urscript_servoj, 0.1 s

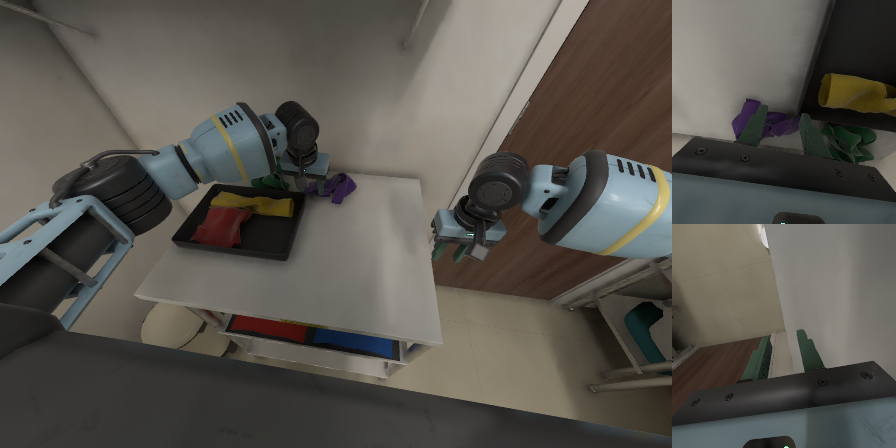R joints 112 43 -95 106 87 -84 62, 481 -194 90, -1 0 -100, -4 100 0, 36. L joints 104 23 -80 71 70 -83 43, 648 151 100, 23 -1 -97, 6 100 0, 45. Torso joints 432. Base. Head 8 50. Camera 177 11 518, 64 9 -76, 15 -99 0
servoj([1.9468, 0.7455, -1.6634, 1.8531, 1.5158, -1.4627, 1.0764]) # right
rq_move(172) # right
servoj([1.8072, 0.4075, -1.3924, 1.2429, 1.2197, -1.4537, 0.7592]) # left
rq_move(151) # left
set_torso([0.432])
set_base([0.000, 0.000, 0.0000])
set_head([0.1461, 0.8665])

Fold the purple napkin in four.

servoj([1.7944, 0.3187, -1.3951, 1.1173, 1.1922, -1.4062, 0.7298]) # left
rq_move(144) # left
